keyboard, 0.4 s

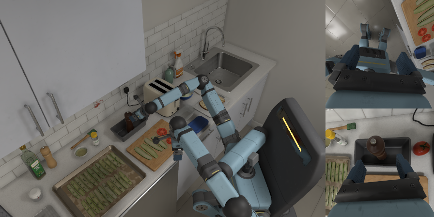R -184 1163 1166, -60 70 37, 54 2 84, 78. L 58 987 753, 0 100 0, -5 0 100, 94. Camera 1344, -1 69 72, 100 1 0

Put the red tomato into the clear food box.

R> d27 r16 w51 k9 e3 l12
